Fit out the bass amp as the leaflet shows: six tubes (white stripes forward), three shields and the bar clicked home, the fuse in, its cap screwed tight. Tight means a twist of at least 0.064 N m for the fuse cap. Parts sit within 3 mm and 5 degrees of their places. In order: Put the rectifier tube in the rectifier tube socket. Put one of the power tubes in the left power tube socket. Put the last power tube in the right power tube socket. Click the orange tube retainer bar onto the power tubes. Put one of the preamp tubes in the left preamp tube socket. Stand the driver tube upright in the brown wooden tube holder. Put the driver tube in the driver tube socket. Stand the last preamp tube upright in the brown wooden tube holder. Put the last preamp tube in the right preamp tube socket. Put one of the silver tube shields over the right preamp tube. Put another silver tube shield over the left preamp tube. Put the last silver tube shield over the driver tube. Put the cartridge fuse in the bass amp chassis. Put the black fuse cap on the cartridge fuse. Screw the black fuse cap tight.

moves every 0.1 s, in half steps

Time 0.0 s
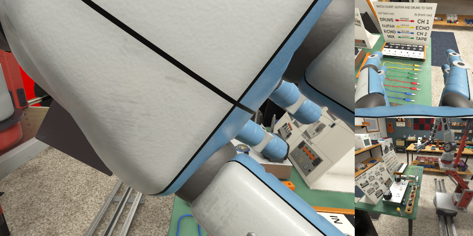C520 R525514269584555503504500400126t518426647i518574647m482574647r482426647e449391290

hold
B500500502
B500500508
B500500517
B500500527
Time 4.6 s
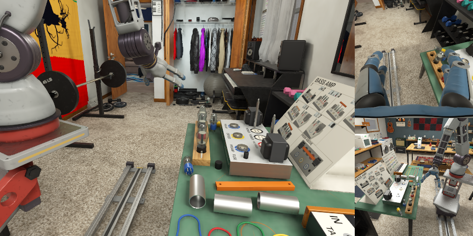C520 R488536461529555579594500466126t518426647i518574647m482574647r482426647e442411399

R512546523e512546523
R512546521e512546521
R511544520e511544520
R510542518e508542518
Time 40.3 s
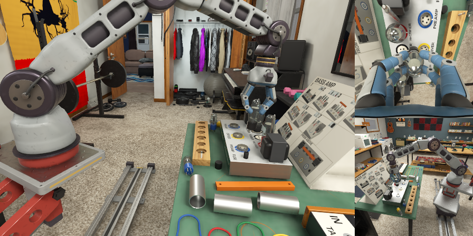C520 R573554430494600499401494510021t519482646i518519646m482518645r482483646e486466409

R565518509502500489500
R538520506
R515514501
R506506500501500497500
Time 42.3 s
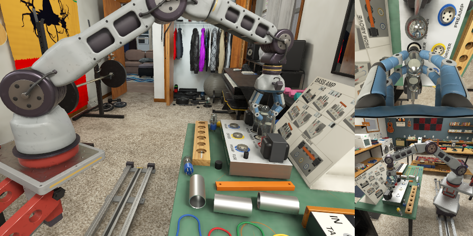C520 R580559431500600499400500503020t519482645i518519645m482518645r482483646e491473410

R500488500
Ri501478491m501480492r501523490
Ri501478491m501480492r501523490
Ri501478491m501480492r501523490
Ri501478491m501480492r501523490
Ri501478491m501480492r501523490
Ri501478491m501480492r501523490
Ri501478491m501480492r501523490
Ri501478491m501480492r501523490
R499504498501500502500i501478491m502480492r501523490
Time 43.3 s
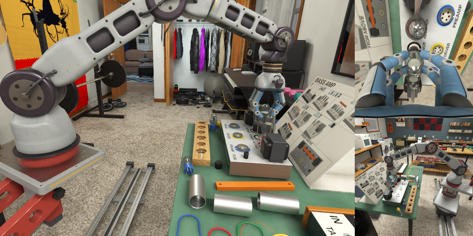C520 R580558431500600499400500503020t519482645i518519645m482518645r482483646e491473410

R499510498501502504500i502478491m502480492r502523490
R499514498i502478491m502480492r502523490
R500514500i502478491m502480492r502523490
R500510500i502478491m502480492r502523490
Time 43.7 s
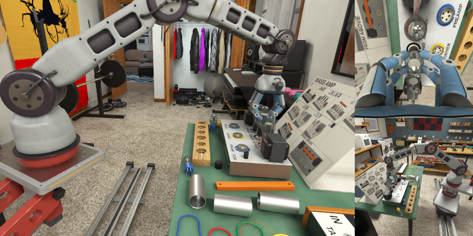C520 R580560430498600500400498504020t519482645i518519645m482518645r482483646e492474410

Ri502478491m502480492r502523490
Ri502478491m502480492r502523490
Ri502478491m502480492r502523490
R498510501i502478491m502480492r502523490
Ri502478491m502480492r502523490
Ri502478491m502480492r502523490
Ri502478491m502480492r502523490
Ri502478491m502480492r502523490
R500508500i502478491m502480492r502523490
R500498500i502478491m502480492r502523490
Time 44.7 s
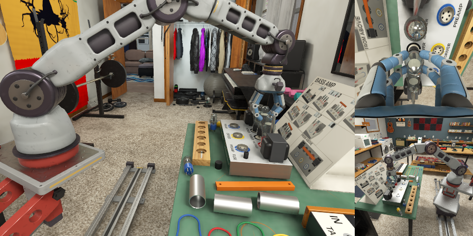C520 R580560430498600500400498505020t519482645i518519645m482518645r482483646e492474410

R500488500i502478491m502480492r502523490
R500488500500500500500i502478491m502480492r502523490
R500492500i502478491m502480492r502523490
Ri502478491m502480492r502523490
Ri502478491m502480492r502523490
R500498500i502478491m502480492r502523490
Ri502478491m502480492r502523490
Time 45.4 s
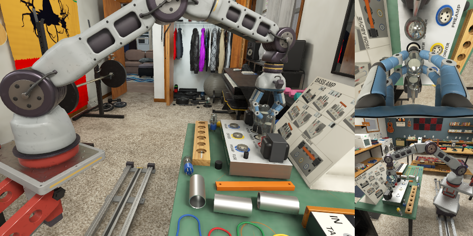C520 R580558430498600500400498505020t519482645i518519645m482518645r482483646e491473410

Ri502478491m502480492r502523490
Ri502478491m502480492r502523490
Ri502478491m502480492r502523490
R500504500i502478491m502480492r502523490
R498510501500502500500i502478491m502480492r502523490
R499514503i502478491m502480492r502523490
R501512502i502478491m502480492r502523490
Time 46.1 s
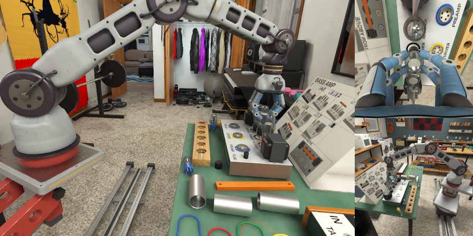C520 R580560431498600500400498505020t519482645i518519646m482518645r482483646e492474410

R500510500i502478491m502480492r502523490
Ri502478491m502480492r502523490
R500508500500500500500i502478491m502480492r502523490
Ri502478491m502480492r502523490
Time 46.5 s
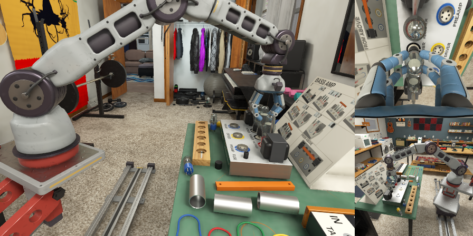C520 R580560431499600500400499506020t519483645i518519645m482518645r482483646e492474410

Ri502478491m502480492r502523490
Ri502478491m502480492r502523490
Ri502478491m502480492r502523490
Ri502478491m502480492r502523490
Ri502478491m503480492r502523490
R500506500i503478491m503480492r503523490
R500498500i503478491m503480492r503523490
R500488500i503478491m503480492r503523490
R500486500i503478491m503480492r503523490
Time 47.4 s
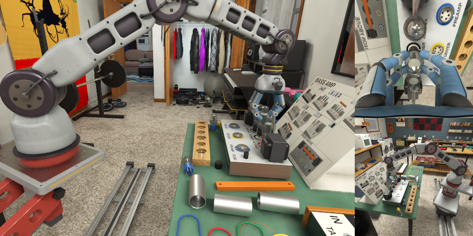C520 R580559431498600500400498506020t519483645i518519646m482518645r482483646e492474410

Ri503478491m503480492r503523490
Ri503478491m503480492r503523490
Ri503478491m503480492r503523490
Ri503478491m503480492r503523490
Ri503478491m503480492r503523490
Ri503478491m503480492r503523490
Ri503478491m503480492r503523490
Ri503478491m503480492r503523490
R500502500i503478491m503480492r503523490
R500508500i503478491m503480492r503523490
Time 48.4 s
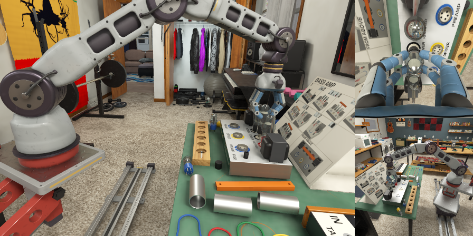C520 R580558431499600500400499506020t519483645i518519646m482518645r482483646e491473410

R500514500500502500500i503478491m503480492r503523490
R500514500i503478491m503480492r503523490
R500510500i503478491m503480492r503523490
Ri503478491m503480492r503523490
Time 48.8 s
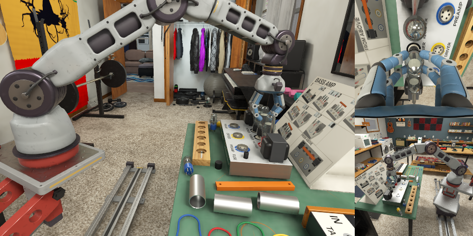C520 R580560431499600500400499507020t519483645i518519645m482518645r482483646e492474410

Ri503478491m503480492r503523490
R500504500i503478491m503480492r503523490
Ri503478491m503480492r503523490
Ri503478491m503480492r503523490
Ri503478491m503480492r503523490
Ri503478491m503480492r503523490
Ri503478491m503480492r503523490
R500506500i503478491m503480492r503523490
R500512500i503478491m503480492r503523490
R500518500i503478491m503480492r503523490
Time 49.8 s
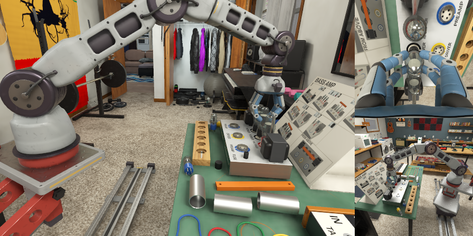C520 R580561431499600500400499507020t519483645i518519645m482518645r482483646e492474410

R500522500i503478491m503480492r503523490
R498524501i503477491m503480492r503523490
R498526501i503478491m503480492r503523490
R498530501i503478491m503480492r503523490
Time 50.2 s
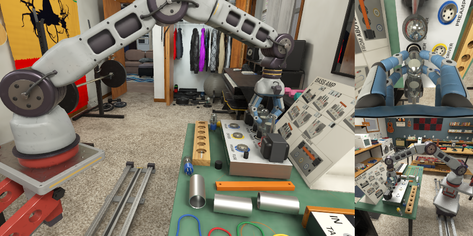C520 R580563431499600500400499507020t519483645i518519645m482518645r482483646e492475410

R498532501
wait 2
R498528501
R498518501
R498510501
R500506500
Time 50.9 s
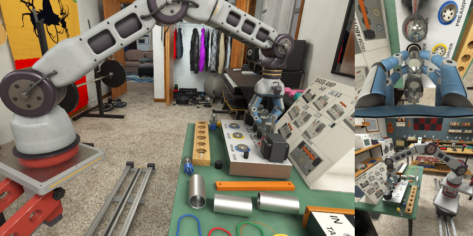C520 R580563430499600500400499507020t519483645i518520645m482518645r482484646e492475410

R500502500t500510496i500483494m500484494r500517493
Rt500503499i500494498m500494498r500506498
Rt500499500i500501500m500501500r500499500
hold
Rt500499500
Ri500501500m500501500r500499500
Rt500497500i500503500m500503500r500498500
Rt499493500i500506500m500507500r500492500
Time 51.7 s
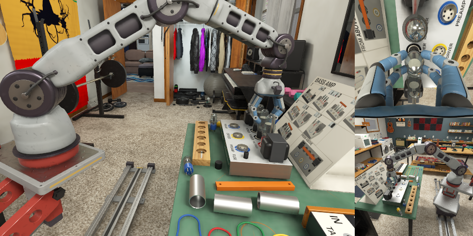C520 R580563431499600500400499506028t519479645i518523646m482522645r482480646e492475410

Rt499491501i500507501m500508501r500490500
R500500500t499495501
Ri500501501m500502501r500497501
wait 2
Rr500501500
